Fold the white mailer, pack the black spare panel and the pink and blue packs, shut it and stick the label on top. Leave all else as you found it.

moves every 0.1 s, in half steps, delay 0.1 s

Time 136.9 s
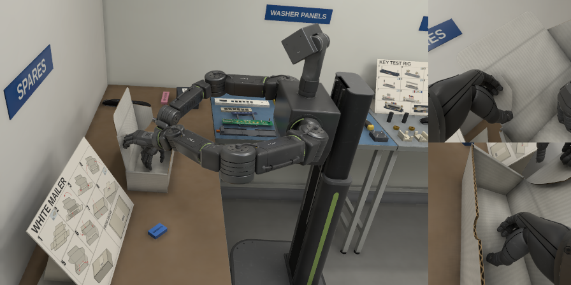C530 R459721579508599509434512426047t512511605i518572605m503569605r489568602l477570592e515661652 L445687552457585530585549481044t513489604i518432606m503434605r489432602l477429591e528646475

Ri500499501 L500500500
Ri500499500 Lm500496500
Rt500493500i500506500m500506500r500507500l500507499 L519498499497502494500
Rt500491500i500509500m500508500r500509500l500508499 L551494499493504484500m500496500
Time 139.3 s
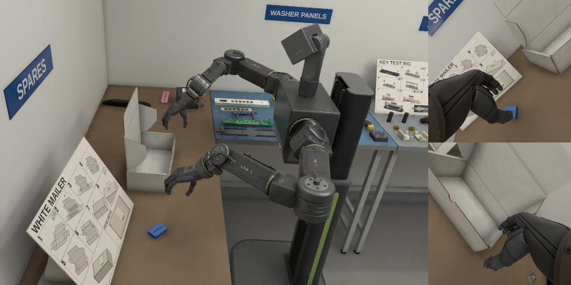C530 R476695614501600505402502479063t512502605i517578605m503578605r489577602l477578591e533646682 L488692500480598502598521494045t513489604i518432605m503432606r489432602l477429591e574648447

R505502616499548509500
R505500616498548511500
R506500614498548511500e557506537
R504500613498548511500e554506534
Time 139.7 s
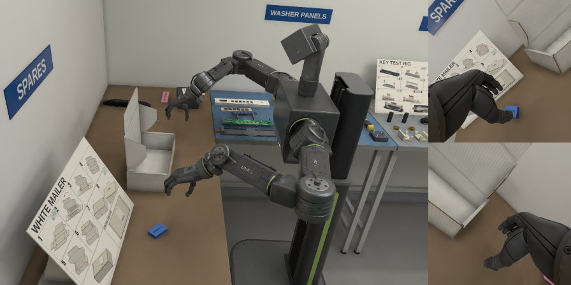C530 R476695631497600504400497504063t512502605i517578605m503578605r489577602l477578591e544648691 L487692500479598501598521495045t513489604i518432605m503432606r489432602l477429591e575649447

R504500613499548509500e552506530
R504500613499548509500e551504527
R506500614499550509500
R505500611498548511500
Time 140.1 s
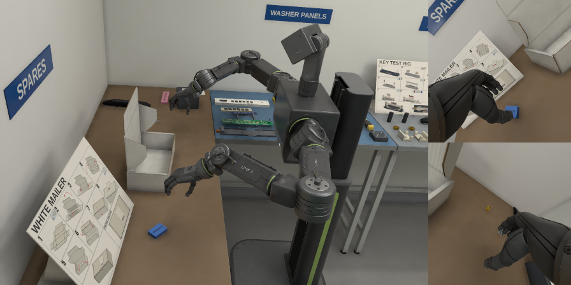C530 R477695652492600504407491534063t512502605i517578605m503578605r489577602l477578591e554649697 L487692500479598501598521495045t513489604i518432605m503432606r489432602l477429591e575649447

R505500611498548511500
R504500613498548511500
R506500614499548509500
R506500614499548509500
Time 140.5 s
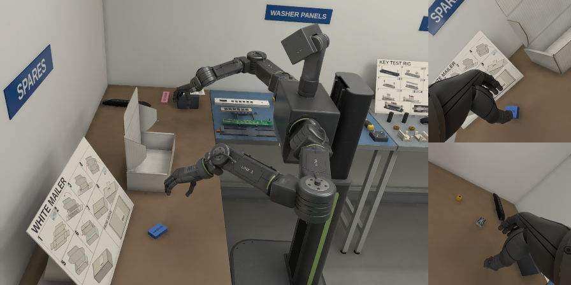C530 R477695671488599506420487559063t512502605i517578605m503578605r489577602l477578591e562650700 L487692500479598501598521495045t513489604i518432605m503432606r489432602l477429591e575649447

R504500593500540507500e522498506 L503500499
R504500558501526505500e511496502
R502498524e501494498
hold
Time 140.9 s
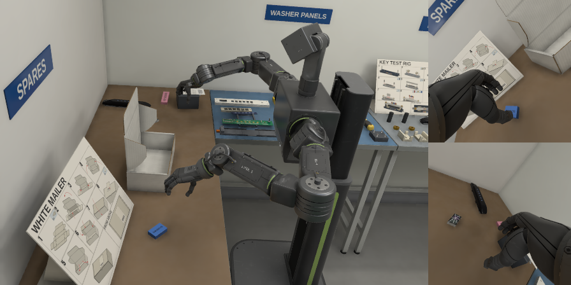C530 R478695685486599508434484574063t512502605i517578605m503578605r489577602l477578591e566651702 L487692500479598501598521495045t513489604i518432605m503432606r489432602l477429591e575648447

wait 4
R503498499 L503498499
hold
hold
L503498499 B503500502
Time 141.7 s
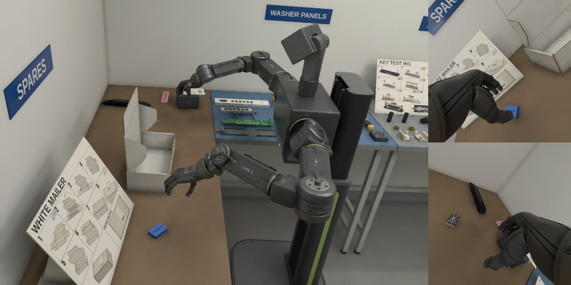C530 R478695685485599509436484575063t512502605i517578605m503578605r489577602l477578591e566650702 L488692500479598501598521495045t513489604i518432605m503432606r489432602l477429591e575649447

B513501510
B526503520
B539505530
R492502498 B549507537
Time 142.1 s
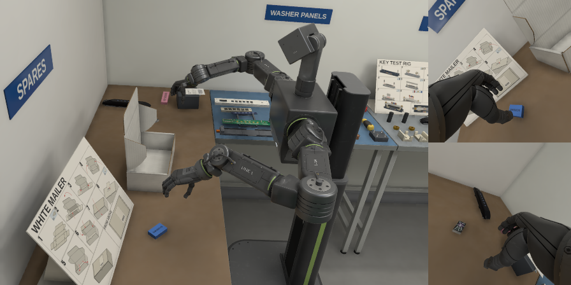C530 R468695680485598508433483572063t512502605i517578605m503578605r489577602l477578591e558650700 L485691495479598500598521498045t513489604i518432605m503432606r489432602l477429591e574649445

B555508542
B555508543
B552507540
R507496500 B545506534
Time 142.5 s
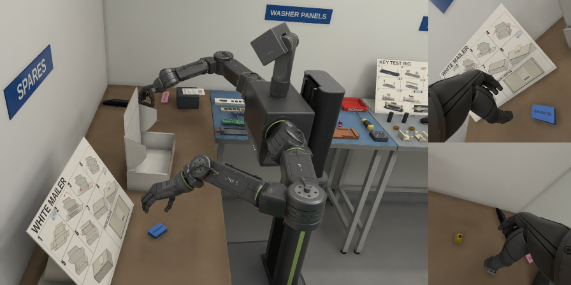C530 R433696659485599507425484564063t512502605i517578605m503578605r489577602l477578591e523650690 L471692477480598498597520510045t513489604i518432605m503432606r489432602l477429591e568649439

B534504526
B520502516
hold
hold
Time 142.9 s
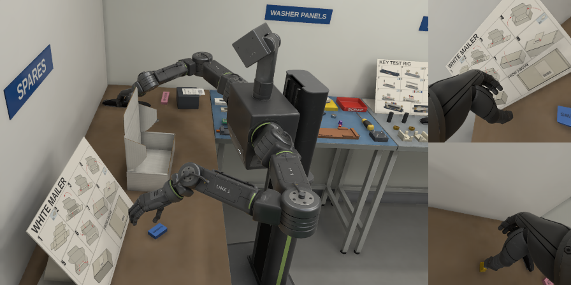C530 R416695645484599506421484559063t512502605i517578605m503578605r489577602l477578591e500651681 L466692467480598497596521516045t513489604i518432605m503432606r489432602l477429591e564649434

hold
hold
hold
hold
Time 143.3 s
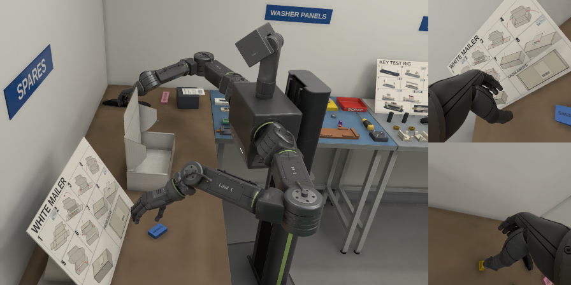C530 R418695646484598506421483559063t512502605i517578605m503578605r489577602l477578591e500650681 L467691468479598497596521516045t513489604i518432605m503432606r489432602l477429591e564649434

hold
hold
R496502535498514503500
R489506567497530505500e507494504 Le500500500
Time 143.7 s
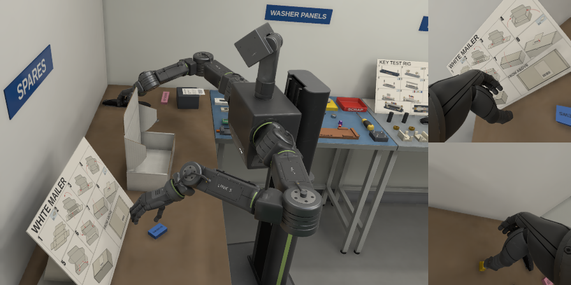C530 R417695646484598506421483559063t512502605i517578605m503578605r489577602l477578591e499650681 L467692467479598497596521516045t513489604i518432605m503432606r489432602l477429591e564649434

R482508596496542507500e511492504
R481506605497546510500e506490501
R481506605497546510500e502496501
R483506606497546510500e497498498
